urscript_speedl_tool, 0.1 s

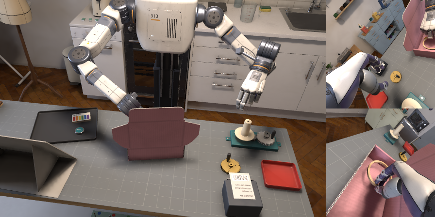R -15 880 873, 0 100 0, 100 0 8, 1, tips 15 36 124, 24 50 125, 6 53 125, -11 43 56, -22 42 51. L 330 670 854, -5 100 -7, 53 9 84, 35, tips 16 -22 124, 24 -72 125, 7 -72 125, -10 -40 66, -22 -39 59. Base. Camera 1802, 2 63 77, 100 -2 0

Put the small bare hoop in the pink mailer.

speedl(in_tool([-0.005, 0.005, 0.099, 0.00, 0.00, 0.00]), a=5) # right
rq_move(255) # right
set_thumb([0.000, 0.000, 0.000]) # right
set_index([0.000, 0.000, 0.000]) # right
set_middle([0.000, 0.000, 0.000]) # right
set_ring([0.000, 0.000, 0.000]) # right
set_little([0.000, 0.000, 0.000]) # right
speedl(in_tool([0.000, 0.000, 0.000, 0.00, 0.00, 0.00]), a=5) # left
rq_move(163) # left
set_thumb([0.000, 0.000, 0.000]) # left
set_index([0.000, 0.000, 0.000]) # left
set_middle([0.000, 0.000, 0.000]) # left
set_ring([0.000, 0.000, 0.000]) # left
set_little([0.000, 0.000, 0.000]) # left
set_base([0.000, 0.000, 0.00])
